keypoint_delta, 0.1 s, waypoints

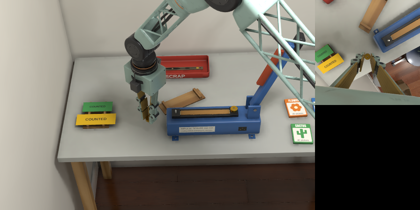R -106 1391 1284, -1 100 1, 77 2 -64, 24. Base. Camera 1486, -4 72 69, 100 5 0

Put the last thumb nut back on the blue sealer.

R522470499498500483506499516 B500500500
